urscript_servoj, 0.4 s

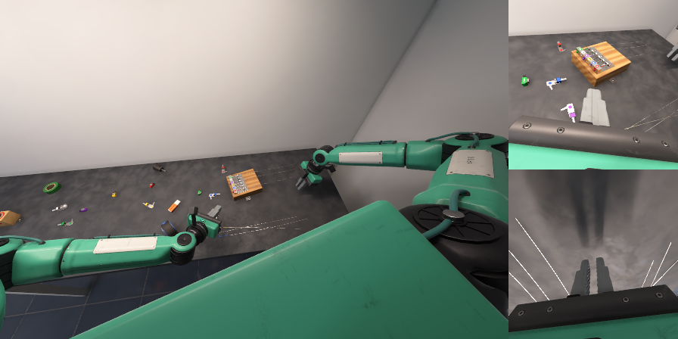R joints 55 73 -91 100 91 -49 -63, 461 -408 50, 2 32 -95, -100 10 1, 11. L joints 64 33 -119 119 155 53 98, 460 -8 114, 65 -60 -47, -68 -73 0, 0. Torso joints 809. Base. Head -22 51. Camera 125 -30 754, 58 -23 -78, -38 -93 0
servoj([0.9542, 1.2685, -1.5881, 1.7481, 1.5929, -0.8499, -1.1052]) # right
rq_move(230) # right
servoj([1.1109, 0.5706, -2.0794, 2.0787, 2.7015, 0.9232, 1.7141]) # left
rq_move(255) # left
set_torso([0.809])
set_base([0.000, 0.000, 0.0000])
set_head([-0.3864, 0.8978])

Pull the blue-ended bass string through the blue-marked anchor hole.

servoj([0.9773, 1.2307, -1.7011, 2.0527, 1.0570, -1.0435, -0.4533]) # right
servoj([1.1114, 0.5699, -2.0794, 2.0778, 2.7029, 0.9228, 1.7140]) # left
set_base([0.000, 0.000, 0.0001])
